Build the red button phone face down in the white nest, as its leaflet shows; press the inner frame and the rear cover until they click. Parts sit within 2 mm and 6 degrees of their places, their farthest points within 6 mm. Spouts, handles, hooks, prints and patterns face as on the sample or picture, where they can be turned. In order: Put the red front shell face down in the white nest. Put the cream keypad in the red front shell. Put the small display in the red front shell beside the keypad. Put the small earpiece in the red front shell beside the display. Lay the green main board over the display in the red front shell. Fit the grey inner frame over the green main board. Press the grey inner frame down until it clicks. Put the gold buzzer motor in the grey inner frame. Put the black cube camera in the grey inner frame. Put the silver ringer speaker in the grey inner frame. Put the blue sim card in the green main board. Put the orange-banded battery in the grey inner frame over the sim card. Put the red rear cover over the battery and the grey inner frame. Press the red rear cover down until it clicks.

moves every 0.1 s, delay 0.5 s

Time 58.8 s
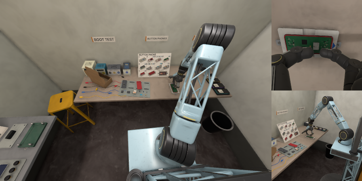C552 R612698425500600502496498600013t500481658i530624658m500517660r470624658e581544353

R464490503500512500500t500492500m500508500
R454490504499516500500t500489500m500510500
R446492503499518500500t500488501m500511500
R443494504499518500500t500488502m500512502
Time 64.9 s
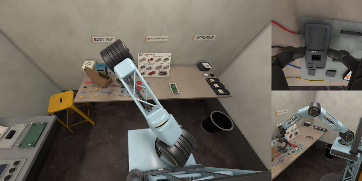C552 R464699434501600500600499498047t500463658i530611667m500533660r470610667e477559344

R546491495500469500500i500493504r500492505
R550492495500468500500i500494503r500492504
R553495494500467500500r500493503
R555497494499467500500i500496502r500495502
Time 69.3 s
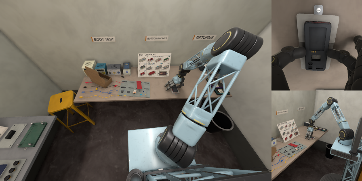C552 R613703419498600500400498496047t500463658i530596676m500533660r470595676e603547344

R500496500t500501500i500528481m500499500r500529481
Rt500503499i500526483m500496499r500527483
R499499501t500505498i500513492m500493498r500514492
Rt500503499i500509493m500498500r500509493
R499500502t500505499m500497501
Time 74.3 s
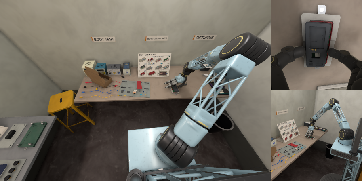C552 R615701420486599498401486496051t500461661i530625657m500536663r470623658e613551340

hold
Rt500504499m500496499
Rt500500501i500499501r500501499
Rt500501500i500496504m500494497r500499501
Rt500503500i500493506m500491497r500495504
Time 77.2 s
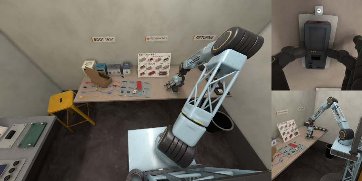C552 R613701419499600498400499496046t500463659i530596676m500533661r470603673e602546344

hold
R500501500
hold
hold
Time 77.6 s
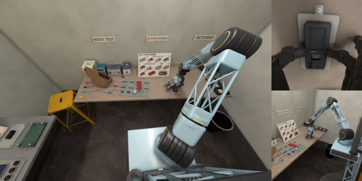C552 R613703419500600499400499496046t500463659i530596676m500533661r470603673e602547344

Rt500503499m500495499r500503499
Rt500500501m500499500r500501500
Rm500501500
Rt500499502
Rt500498502m500502500
Rt500498503i500502499m500503501r500502499
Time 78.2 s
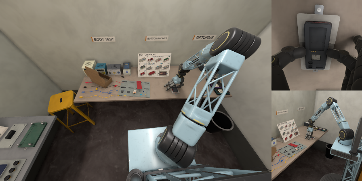C552 R613704419500600499400499496046t500463659i530596676m500533661r470603673e602547345

Rt500495506i500504498m500505504r500503498
Rt500495505r500503498
Rt500498502m500502502
Rt500501499i500510494m500500501r500508494
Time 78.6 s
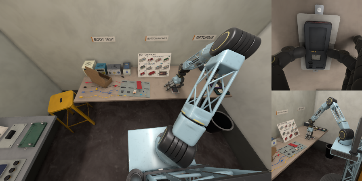C552 R613704419500600499400499496048t500462660i530596676m500534661r470603674e602547345

R500499500t500503497i500516490r500512491
R500497500i500519488r500512491
R500494500i500515489m500499500r500512491
R500493499i500510492r500508493
R500494499r500505495
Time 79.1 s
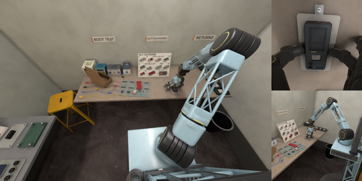C552 R613704419500600499400500496058t500458666i530599674m500539664r470605672e602548345

Ri500504497r500502498
Rr500505496
Rr500505496
hold
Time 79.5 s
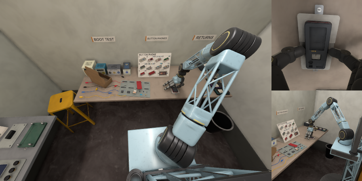C552 R613703419500600499400500496054t500461663i530618662m500538665r470619662e602547344

R500500501t500503495m500496495
R500501501t500507495m500493495r500501499
R499501502t500509496m500491496
R499501502t500509498m500490499
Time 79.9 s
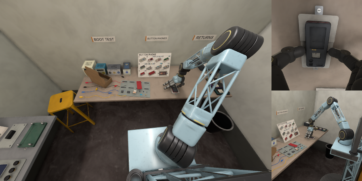C552 R613701419500600499400500496054t500461662i530625657m500538665r470621660e601546344

R499501502t500507500m500495500
R500501501m500496501
R500501501t500498500i500499501m500496499r500501499
R500501502t500499500i500499500m500499500r500502498
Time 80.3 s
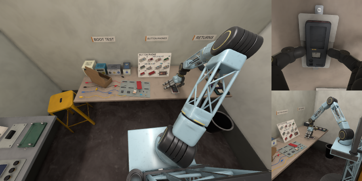C552 R613702419500600499400499496047t500463659i530625657m500534661r470623658e602546344

R499502502m500499500r500502498
R500504501t500502500i500499500m500497499r500501499
R500505500i500504497m500501500r500502498
R500507500t500502501i500503497r500503497
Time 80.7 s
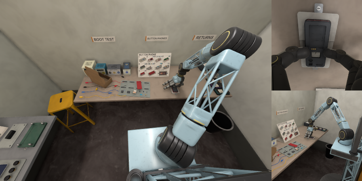C552 R613702420500600499400499496030t500472657i530625657m500526660r470623659e601547344

R500509500t500503501m500501501
R499512500t500501500i500504496m500498500r500502498
R499514500t500502500i500503497m500495499r500499500
R499515500t500504499i500499501m500492498r500496504
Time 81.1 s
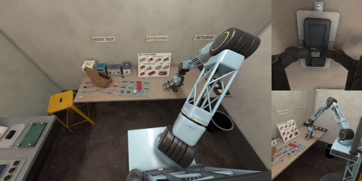C552 R612703421500600499400500496029t500471657i530619662m500523660r470622659e602548345

R499515500t500504500i500495504r500493505
Ri500494504r500493505
R497511499t500503503i500497502m500497502r500497503
R497506499t500500503i500504497m500502503r500504497
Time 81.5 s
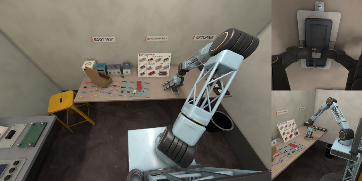C552 R613704421500600499400500496029t500473656i530618663m500525658r470622660e602548346

R497501500t500498504i500511491m500507504r500510492
R498496500t500497504i500510492m500509504r500506495
R499489500t500497504i500505496m500509504r500506495
R500483500t500497502i500505496r500505496
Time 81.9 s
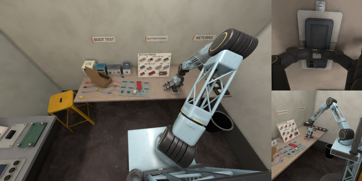C552 R613704421500600499400500496023t500474653i530615666m500520655r470614665e601548347

R500483500t500499500i500503497m500501500
Ri500502498r500505496
R500498500i500503497r500503497
hold
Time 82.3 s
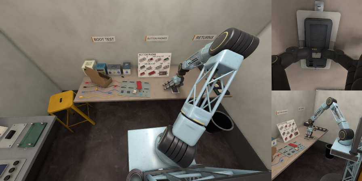C552 R613704421500600499400500496025t500473656i530619662m500521658r470617663e601548346

Rr500502498
Rr500504496
R499500500500501500500t500502500i500503497m500498500r500503497
R494496498500505500500t500505500m500495500
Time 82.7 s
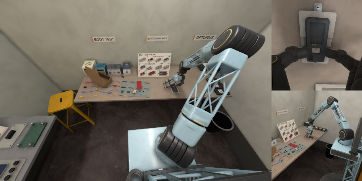C552 R612698421500600499400500496034t500470658i530622660m500528660r470623659e601545343

R486491496500511500500t500508500m500492500
R474489492500520500500t500510500i500503497m500495500
R463490489500527500500t500503500m500495500
R456492486500531499500t500501500m500495500
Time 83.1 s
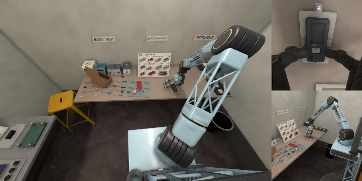C552 R612698421500600499400499496034t500470658i530622659m500527660r470622660e601545343

R452493485500532499500t500501500
R450496484500533500500t500503500
R449498484500533500500t500500499m500498499r500503497
R448499484500533500500t500502498i500501499m500495498r500501499
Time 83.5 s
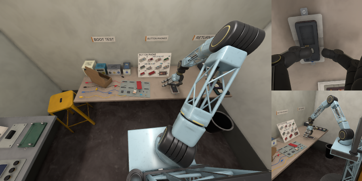C552 R605695419499600499401499517019t500479658i530621660m500521660r470621660e596541342

R447500484500533500500t500499500i500504496m500500501r500504496
R448501484500533500500t500502500i500503497m500498500r500504497
R448502484500533500500t500501501i500505496m500502501r500505496
R449502484500533500500r500505496
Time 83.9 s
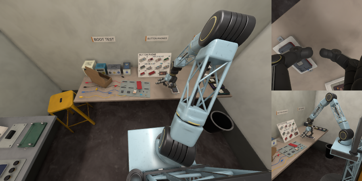C552 R586692413500600500419500559013t500480658i530621660m500516660r470621660e579533342

R450503485500532501500r500502498
R452505485500532501500i500504496m500501500
R453506486500532500500i500503497
R455508487500530500500
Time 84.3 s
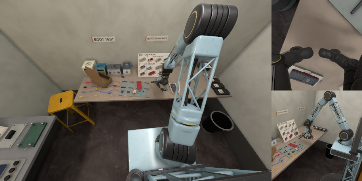C552 R567692407500600501450499587011t500480657i530620661m500514660r470621661e560528341

R459511487500529500500
R470512490500524501500i500504496
R479511493500517501500
R490507497500509500500
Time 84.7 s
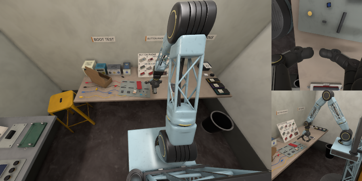C552 R544694400500600501500499600011t500481658i530622659m500516660r470625657e543526340

R496503499
hold
hold
R500504500
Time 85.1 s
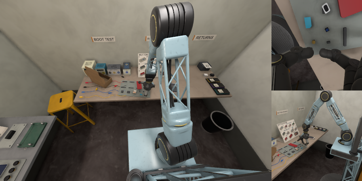C552 R529698396501600501537498593012t500481658i530622659m500516660r470625657e528527339

R499508500
R500511500
R500510499
R500508499
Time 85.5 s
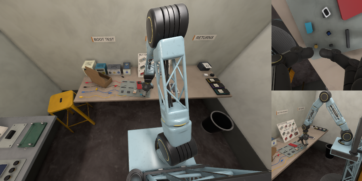C552 R527700395501600501542498591012t500481658i530622659m500516660r470625657e524528340

R500505500501500500500
hold
R500501500
hold
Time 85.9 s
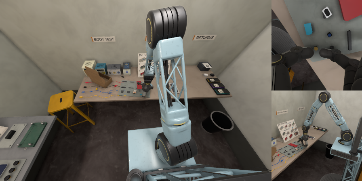C552 R527702395501600501542498591012t500481658i530622659m500516660r470625657e524530341

Rt500504500i500502498m500497500
Rt500505500m500495500
Rt500505500
Rt500504500i500503497m500495500
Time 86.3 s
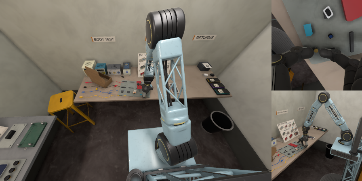C552 R527705395501600502541498591012t500481658i530622659m500516660r470625657e524531343

Rt500504500m500495500
Rt500500499m500498499r500499501
Rt500501498i500501499m500497497r500495504
Ri500499501r500493506
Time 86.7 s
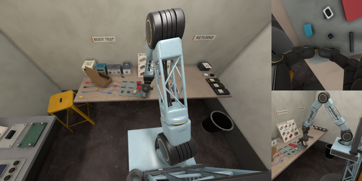C552 R527705395501600502542498591005t500484658i530621660m500513660r470625657e524531343

R501499500t500503498i500498502m500496498r500493506
R501498500m500496499r500492506
R500495500
R500492499t500503499i500499501
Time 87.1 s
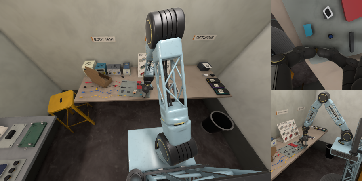C552 R527705395501600502542498591002t500485659i530621661m500511661r470624657e524531343

R500490499r500497502
R500488500
R499490501
hold
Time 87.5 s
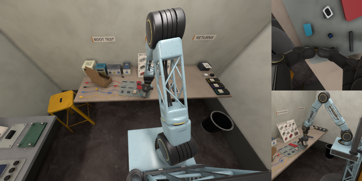C552 R527704395501600502542498591002t500485658i530618663m500511660r470615665e524531343

hold
R501500500
hold
hold
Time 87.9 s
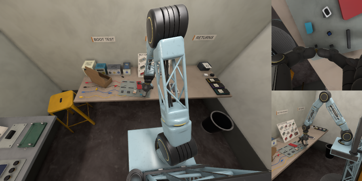C552 R527700395501600502542498591002t500485658i530617663m500511661r470611667e524529340

R507496502500503500500
R516491506500507500500
R530488511500511501500
R540490515499515501500
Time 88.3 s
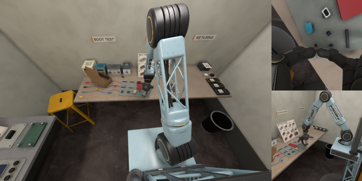C552 R527699395501600502542498591002t500485658i530617663m500511661r470611667e524528339

R548492518499517500500
R550494520500518500500e513505510
R551497520500518500500e514507513
R552499520500518500500e516509515
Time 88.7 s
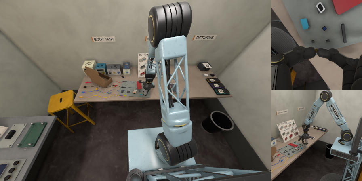C552 R531697397501600502547498588002t500485658i530617664m500511661r470611667e525527339

R553499521500517499500e518511515
R552500520500517499500e518512516
R552501520500517499500e518514516
R552502520500518500500e518515517
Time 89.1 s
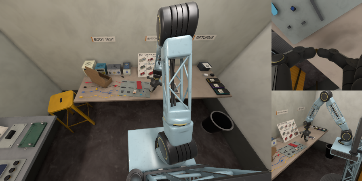C552 R551694404500600501567499574002t500485658i530617664m500511661r470611667e532528341

R553502519500518500500
R552503519500517499500
R552506520501517499500
R551507520501518499500
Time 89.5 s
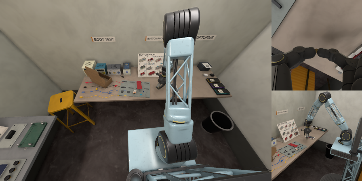C552 R572694412501600500583499556002t500485658i530617664m500511661r470611667e540532347

R549509518500518499500
R543511517500516499500
R532512513501512499500
R521511508501508500500
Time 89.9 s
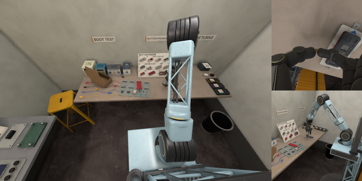C552 R591695419501600499593499536002t500486658i530617664m500511661r470611667e547539355

R510506503501504500500
R503503501
hold
hold
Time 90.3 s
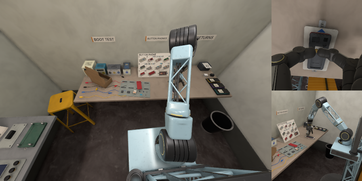C552 R612699427502600499599498510002t500486658i530617664m500511661r470611667e555549363

R499501500501501499500
R498503501502501498500
R498504501
R499504500t500502499m500497498
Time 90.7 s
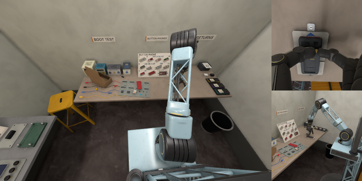C552 R616701429501600499600499505002t500486658i530617664m500511661r470611667e559553366

Rt500501500m500499500
Rt500499500m500501500
hold
Rt500498500m500501500
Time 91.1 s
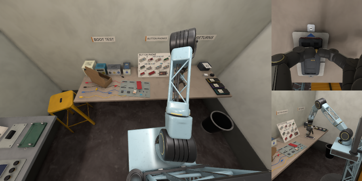C552 R616702429503600501600497504002t500486658i530617664m500511661r470611667e558553366

Rm500502500
Rt500497500
hold
hold
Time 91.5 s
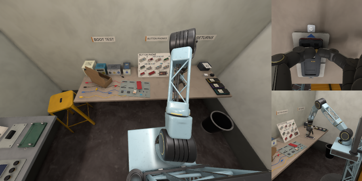C552 R616703429503600501600497504002t500486658i530617664m500511661r470611667e558554366

R500499500t500498501
R500497500
R500493500t500499501
R500490500t500501500i500504497m500501500r500506495
R500488500t500502499i500505495r500510493
R500487500i500506495m500500499r500511492
R500491500r500507494
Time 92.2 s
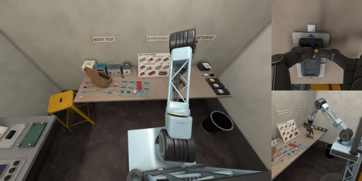C552 R616703429503600501600497504007t500483658i530617664m500513661r470611667e558553366

Rr500503497
Ri500503497r500503497
Ri500502498
R499498499t500499500m500502500
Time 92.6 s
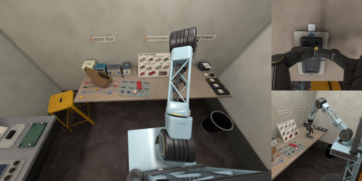C552 R615699429503600501600497504008t500483658i530619662m500514661r470616664e557551365

R492495498500499500500i500504497r500505496
R483491496
R469489493500498500500t500499500i500502498r500502498
R457490489499497500500
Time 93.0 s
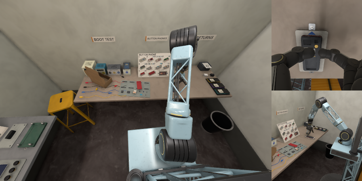C552 R615697429503600501600497504007t500484658i530623659m500513660r470620661e556550364

R449492487499496500500
R446495487499496500500
R445497486500496500500
R445499486500497501500
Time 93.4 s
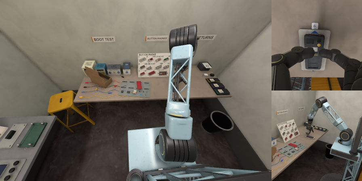C552 R612695428503600501600497505009t500483658i530624657m500515660r470624657e554548362

R445500486499497501500
R446500487499497500500
R445502487499496500500
R445502486500496500500
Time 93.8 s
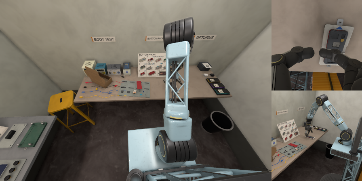C552 R596692424503600501600497509010t500482658i530625657m500515660r470625657e544541356

R445503486500496501500e470495487
R445504486499496501500e470497488
R445506486499497500500
R447507487499497500500
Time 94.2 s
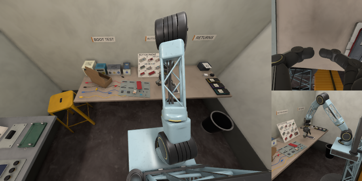C552 R571692418503600501599497514010t500482658i530625657m500515660r470625657e532536350

R449510487500497501500
R454512489500496501500
R466512491
R478511494
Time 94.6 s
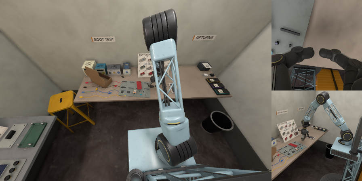C552 R548693412503600501598497519010t500482658i530625657m500515660r470625657e520533345

R490507497500499500500
hold
hold
hold
